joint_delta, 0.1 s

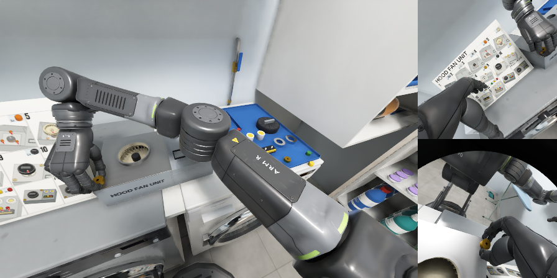R joints 104 -18 -80 41 125 -106 -97, 418 160 112, 0 1 -100, -97 26 0, 20, tips 15 29 125, 24 64 125, 7 65 126, -10 40 66, -21 39 59. L joints 124 100 -74 124 97 -92 20, 332 421 204, 0 0 -100, -100 9 0, 96, tips 15 12 123, 21 -106 124, 4 -106 125, -13 -107 122, -28 -104 102. Torso joints 202. Base. Head -20 35. Camera 143 -27 443, 68 -28 -67, -34 -94 5

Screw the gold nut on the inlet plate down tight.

R502495499491498495497485t501504499i500499500m500498500r500500499l500500500 L500501499499500501499500 B500500500
